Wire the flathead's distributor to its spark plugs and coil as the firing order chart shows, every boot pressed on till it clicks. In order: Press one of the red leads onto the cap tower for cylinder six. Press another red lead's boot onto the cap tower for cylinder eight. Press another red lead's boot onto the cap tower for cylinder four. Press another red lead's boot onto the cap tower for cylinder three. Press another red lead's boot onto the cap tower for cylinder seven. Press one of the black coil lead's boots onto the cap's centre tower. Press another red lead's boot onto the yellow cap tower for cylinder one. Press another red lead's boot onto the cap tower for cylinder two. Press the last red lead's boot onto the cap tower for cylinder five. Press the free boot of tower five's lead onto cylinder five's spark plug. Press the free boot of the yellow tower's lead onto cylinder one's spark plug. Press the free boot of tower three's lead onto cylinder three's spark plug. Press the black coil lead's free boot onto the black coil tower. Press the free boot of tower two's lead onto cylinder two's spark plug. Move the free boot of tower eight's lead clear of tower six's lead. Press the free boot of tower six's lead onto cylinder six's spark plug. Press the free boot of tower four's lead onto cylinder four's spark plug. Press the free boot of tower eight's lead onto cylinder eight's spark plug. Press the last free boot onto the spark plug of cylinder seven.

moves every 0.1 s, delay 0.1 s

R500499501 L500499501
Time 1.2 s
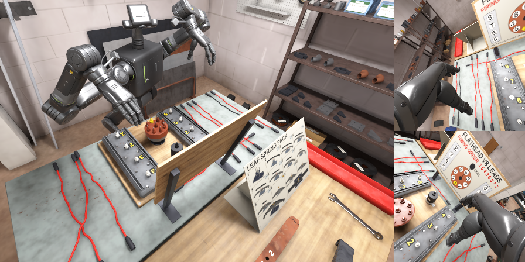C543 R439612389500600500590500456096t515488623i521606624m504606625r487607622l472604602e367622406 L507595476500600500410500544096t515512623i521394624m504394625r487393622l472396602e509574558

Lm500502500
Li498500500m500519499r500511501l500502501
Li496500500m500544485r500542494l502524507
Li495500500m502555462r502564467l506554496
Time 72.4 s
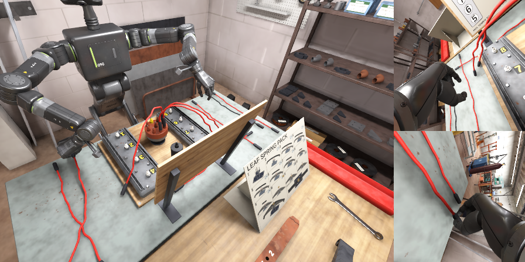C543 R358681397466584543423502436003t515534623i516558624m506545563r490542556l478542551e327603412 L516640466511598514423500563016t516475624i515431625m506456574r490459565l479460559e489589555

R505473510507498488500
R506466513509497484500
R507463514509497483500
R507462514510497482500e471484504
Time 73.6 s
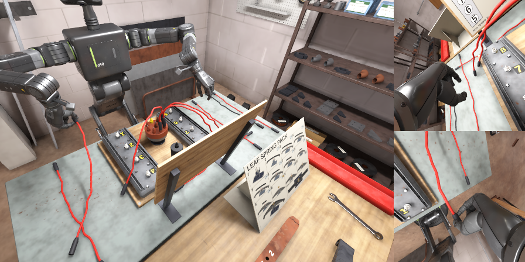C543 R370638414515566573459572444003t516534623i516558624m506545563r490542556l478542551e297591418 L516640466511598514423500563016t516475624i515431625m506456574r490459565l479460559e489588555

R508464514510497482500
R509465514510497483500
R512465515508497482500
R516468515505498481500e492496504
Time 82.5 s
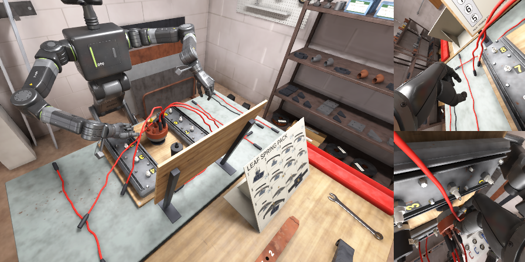C543 R436665416592526530461566565003t515533624i516559625m506544574r490540566l479539560e331622415 L516640466511599514423500563016t516475624i515431625m506456574r490459565l479460559e489589555

Rt500504500i501496500
Rt500504500i501495500
Rt500504500i501495500
Rt499505500i500494499
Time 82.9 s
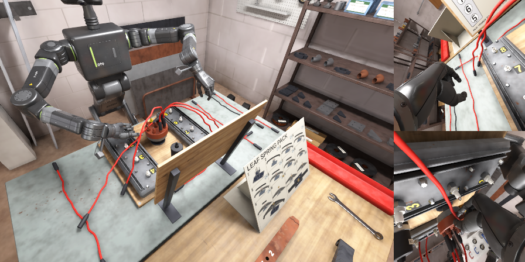C543 R436665416592526530461566565000t515536625i516556626m506544574r490540566l479539560e331622415 L516640466511598514423500563016t516475624i515431625m506456574r490459565l479460559e489589555

Rt500506500i501493499
hold
Rt501518493i503481493m500500498r500500499l500500499
Rt503532485i506467484m500500497r500500497l500500497
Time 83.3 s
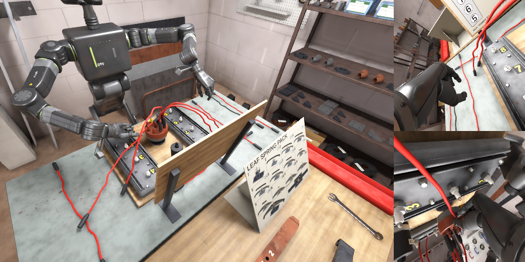C543 R436665416592526529461566565000t515537626i516556627m506544574r490540566l479539560e331622415 L516640466511598514423500563016t516475624i515431625m506456574r490459565l479460559e489589555

Rt505540478i509459476m500500497
Rm500500497r500500497
Rm500500497r500500497l501500498
R499494501m500500497l501501498
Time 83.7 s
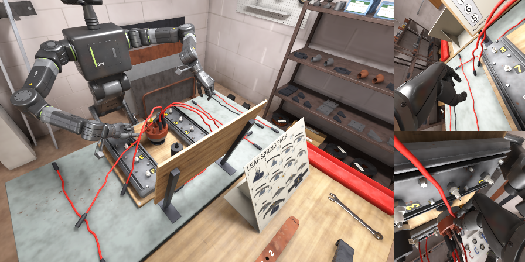C543 R436665416592526529461566565000t516538625i516553626m506544570r490540562l479540557e331622415 L516640466511599514423500563016t516475624i515431625m506456574r490459565l479460559e489589555

R497485502m500500497r500500497l501501498
R496477502m500500497r500500497l500500498e495487496
R495473503m500500497l500500498
R495472503m500500497r500501497l500500498
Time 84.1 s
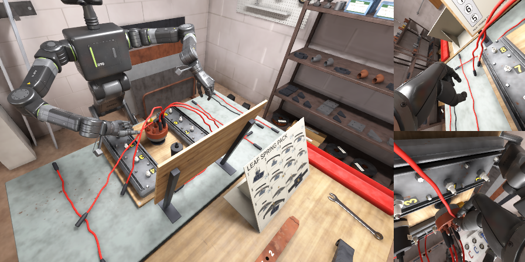C543 R435659416592526529461566564000t516539625i516552626m506544566r490540559l479540554e329618414 L516641466511598514423500563016t516475624i515431625m506456574r490459565l479460559e489589555

R494471503500499500500m500500497l500501498
R494477502m500501498
Rr499501499l500501499
Rm500501499l500501499
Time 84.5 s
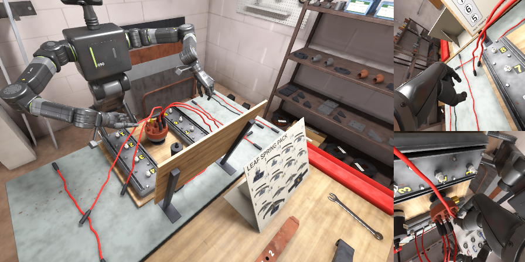C543 R433649417592526530460566564000t516539625i516552626m506544563r490541557l479541552e326614413 L516640466511599514423500563016t516475624i515431625m506456574r490459565l479460559e489589555

Rr499502499
R500499501
hold
hold
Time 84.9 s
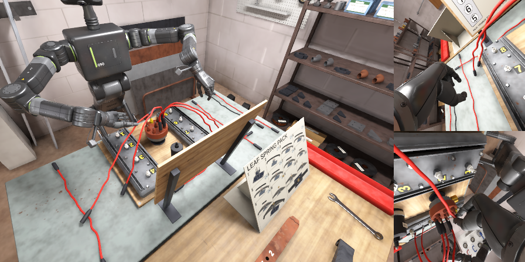C543 R433649417592526530460565564000t516539625i516552626m506545563r490543556l478542551e327614413 L516640466511598514423500563016t516475624i515431625m506456574r490459565l479460559e489589555

hold
hold
R499499501
hold
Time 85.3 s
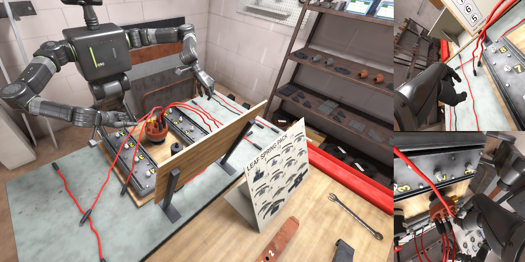C543 R433649417592526530460566564000t516539625i516552626m506545563r490543556l478542551e326614413 L516640466511598514423500563016t516475624i515431625m506456574r490459565l479460559e489589555

hold
hold
hold
hold
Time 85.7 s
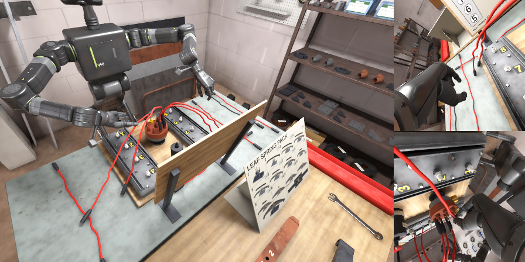C543 R433649417592526530460566564000t516539625i516552626m506545563r490543556l478542551e326614413 L516640466511598514423500563016t516475624i515431625m506456574r490459565l479460559e489589555

R487493501501496503500
R475488501502492506500
R464491500503488508500
R458500501504485510500
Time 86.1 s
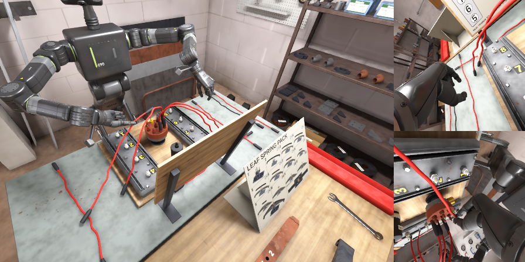C543 R426646417588531537452562562000t516539625i516552626m506545563r490543556l478542551e324612413 L516640466511599514423500563016t516475624i515431625m506456574r490459565l479460559e489589555

R455505501505483511500
R455506500505483511500
R455506500504483511500
R455507501503484510500e496495499
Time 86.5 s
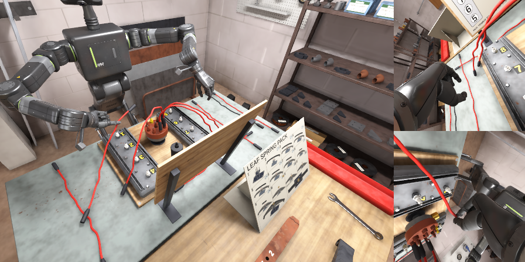C543 R407649418571540558430549552000t516539625i516552626m506545563r490543556l478542551e322611413 L516640466511598514423500563016t516475624i515431625m506456574r490459565l479460559e489589555

R454510501501485508500
R453513501499486505500e484495500
R453517502496489501500e473494502
R454520502492491496500e463495505
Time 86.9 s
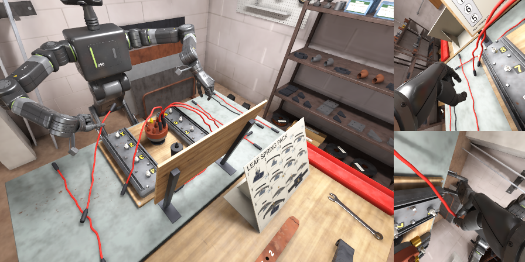C543 R387654418554545571417542536000t516539625i516552626m506545563r490543556l478542551e314609413 L516640466511599514423500563016t516475624i515431625m506456574r490459565l479460559e489589555

R457523502489494491500
R460525501487495489500
R465525496486493491500
R473523489486489496500 L500499501
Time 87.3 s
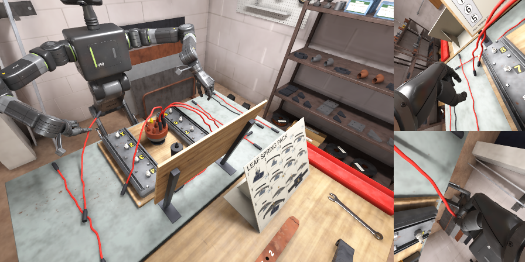C543 R370665418554550568421557521000t517539625i516552626m506545563r490543556l478542551e296609418 L516640466511598514423500563016t516475624i515431625m506456574r490459565l479460559e489589555

R485519483488487502500
R494514479490485506500
R502509478491485509500
R505506478492485512500
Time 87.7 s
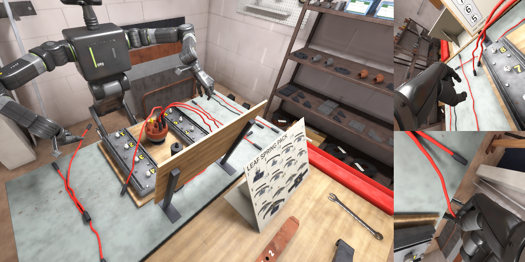C543 R364673411539562569417556496000t517539625i516552626m506545563r490543556l478542551e301609416 L516640466511598514423500563016t516475624i515431625m506456574r490459565l479460559e489589555

R506505478493485513500
R507504479493486512500e541497492
R507505480493486512500e541492494
R507505479493485513500e545486496
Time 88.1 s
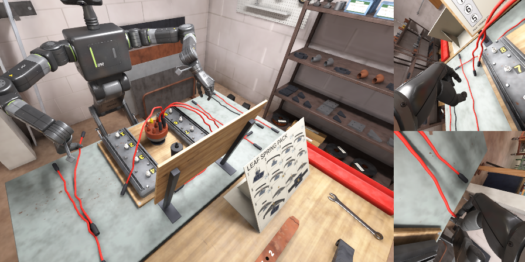C543 R365676401513573567412540473000t517539625i516552626m506545563r490543556l478542551e318608413 L516640466511598514423500563016t516475624i515431625m506456574r490459565l479460559e489589555

R507505479493485513500e544489499
R507504479493486512500e542496501
R507505479493486512500
R506506479493486512500
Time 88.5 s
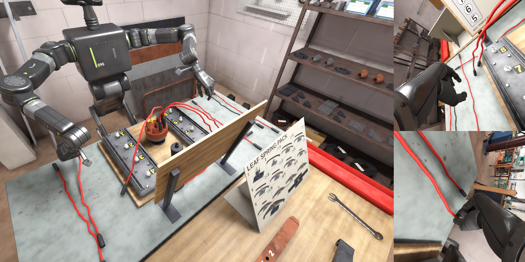C543 R367679392486578560415521452000t517539625i516552626m506545563r490543556l478542551e335606413 L516640466511598514423500563016t516475624i515431625m506456574r490459565l479460559e489589555

R507508479493485512500
R507510480494487511500
R509513483496491508500
R509514485497494504500
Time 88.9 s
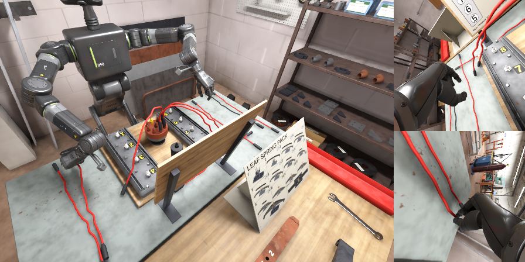C543 R369683382462579549424503436000t517539625i516552626m506545563r490543556l478542551e350611417 L516640466511598514423500563016t516475624i515431625m506456574r490459565l479460559e489589555

R509514488
R507514491t503537480i508462477
R504509496t502528486i506472485m500499503r500499502l500499501
Rt499509496i501492496m500498507r500499503l501499502
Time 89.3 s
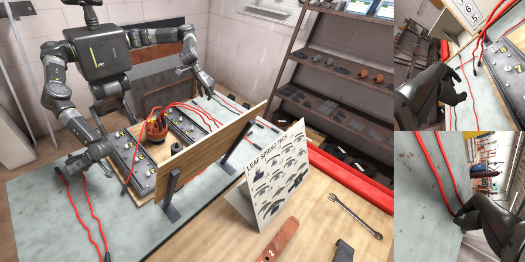C543 R373689377459579546426501433000t517539625i516552626m506545563r490543556l478542551e359618422 L516640466511598514423500563016t516475624i515431625m506456574r490459565l479460559e489589555

Rt498495499i499507499m500499507r500498508l501498507
Rt498493500i499508499m500500506r500499505l500498505
Rt499493500i499507499m500500502l500499503
Rm500500502r500500502l500500502
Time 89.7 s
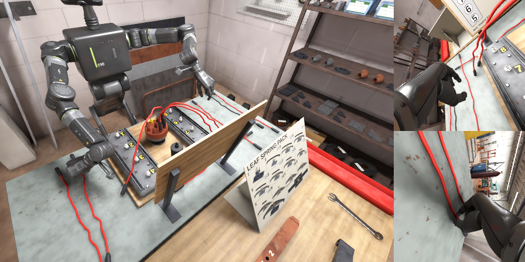C543 R373689377459579546426500433002t515534624i516559625m506544571r490541563l478539557e359618422 L516640466511599514423500563016t516475624i515431625m506456574r490459565l479460559e489589555

R499499500500500501500t500499500i500502500m500500502
Rt500497500i499503500r500500502
R499499501500500500500t500495500i499505500m500500502r500500502l501500501
hold
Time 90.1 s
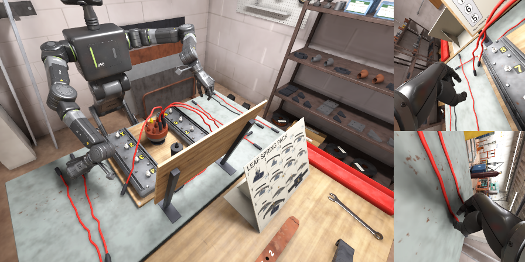C543 R373689377458578546426500433009t515530624i515564625m506544573r490541565l478540558e360619423 L516640466511599514423500563016t516475624i515431625m506456574r490459565l479460559e489589555

Ri500503500
R499497502t500497500i500503500
R497490504
R494483507
